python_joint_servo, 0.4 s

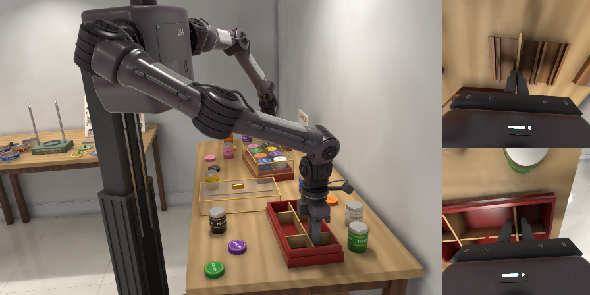R joints 61 0 -93 42 -66 -17 103, 517 -12 37, 0 -1 -100, 44 -90 0, 20. L joints 63 82 -136 56 -19 29 27, 201 713 38, 0 0 -100, 86 51 0, 3. Torso joints 878. Base. Camera 629 -872 613, -37 87 -33, 93 37 -7
right.servo_j([1.073, -0.001, -1.620, 0.727, -1.158, -0.293, 1.798])
right.gripper.move(0.020)
left.servo_j([1.094, 1.427, -2.371, 0.970, -0.338, 0.501, 0.475])
left.gripper.move(0.003)
torso.move(0.878)
base.move(0.000, 0.000, 0.000)

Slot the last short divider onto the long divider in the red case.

right.servo_j([1.111, 0.071, -1.574, 0.895, -1.245, -0.332, 1.878])
right.gripper.move(0.060)
left.servo_j([1.298, 1.575, -2.315, 1.078, -0.606, 0.412, 0.259])
left.gripper.move(0.000)
